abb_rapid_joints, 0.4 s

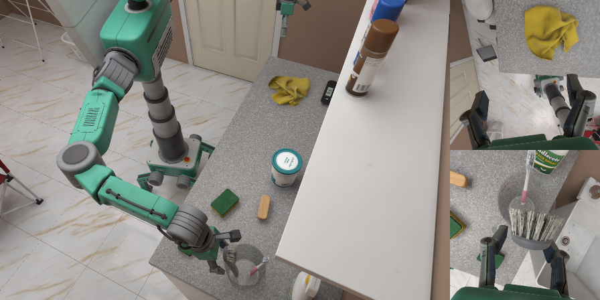R joints 134 83 46 69 -83 -71 -17, 475 -785 184, 34 -5 -94, 0 -100 5, 59. L joints 139 -5 4 77 1 -61 6, 594 218 257, 0 0 -100, 0 -100 0, 116. Torso joints 415. Base. Camera 543 -991 1029, -11 56 -82, 99 16 -3
T_ROB_R: MoveAbsJ [133.5,83.3,45.8,69.2,-82.7,-70.8,-16.7], vmax, fine, tool0;
T_ROB_R: g_MoveTo 59.0;
T_ROB_L: MoveAbsJ [139.0,-4.8,4.4,77.4,0.9,-61.3,6.1], vmax, fine, tool0;
T_ROB_L: g_MoveTo 116.0;
Set_torso [414.7];
Set_base [0.0,0.0,0.0];

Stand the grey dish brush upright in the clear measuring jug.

T_ROB_R: MoveAbsJ [135.8,84.6,46.6,70.5,-84.5,-73.3,-16.2], vmax, fine, tool0;
T_ROB_R: g_MoveTo 65.8;
T_ROB_L: MoveAbsJ [139.2,-4.7,4.4,77.7,0.9,-61.2,6.0], vmax, fine, tool0;
Set_base [0.2,0.0,0.0];
